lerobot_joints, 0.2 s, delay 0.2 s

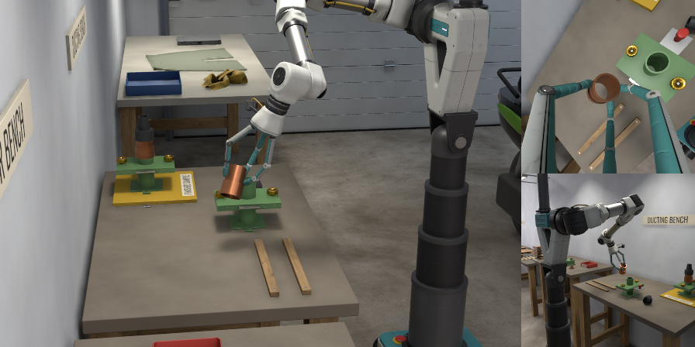R joints 106 8 -127 108 68 -65 -77, 598 39 999, 42 -12 -90, -91 -10 -41, 40, tips 0 -40 200, 17 13 202, -12 13 201. Torso joints 476. Camera 921 1996 1707, -18 -93 -33, -98 19 0
{"j1.pos": 105.7, "j2.pos": 8.3, "j3.pos": -127.2, "j4.pos": 108.3, "j5.pos": 68.1, "j6.pos": -64.6, "j7.pos": -76.7, "grip.pos": 23, "thumb_x.pos": 0.0, "thumb_y.pos": -40.0, "thumb_z.pos": 200.4, "index_x.pos": 17.3, "index_y.pos": 12.6, "index_z.pos": 202.2, "middle_x.pos": -12.5, "middle_y.pos": 13.4, "middle_z.pos": 200.9, "t1.pos": 476.4}

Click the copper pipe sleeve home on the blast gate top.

{"j1.pos": 114.2, "j2.pos": 10.4, "j3.pos": -128.0, "j4.pos": 113.3, "j5.pos": 86.1, "j6.pos": -75.8, "j7.pos": -108.7, "grip.pos": 15, "thumb_x.pos": 0.0, "thumb_y.pos": -13.6, "thumb_z.pos": 195.1, "index_x.pos": 7.4, "index_y.pos": -9.6, "index_z.pos": 195.8, "middle_x.pos": -3.7, "middle_y.pos": -8.6, "middle_z.pos": 194.4, "t1.pos": 476.6}
